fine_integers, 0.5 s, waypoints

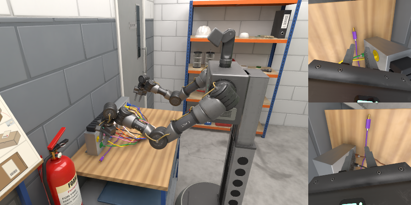R 686 -352 125, 34 -5 -94, -91 -26 -31, 27. L 697 290 125, 28 6 -96, 90 -35 24, 27. Base. Camera 209 1125 771, 20 -90 -40, -98 -21 0
68603,-35174,12513,-23305,17963,-4542,2692,69739,28962,12543,24615,17164,4104,2690,0,0,0

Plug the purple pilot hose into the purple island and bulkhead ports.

69267,-41466,6607,-21821,22069,-646,2692,71090,30780,6824,22338,21523,754,2690,-19,0,-1
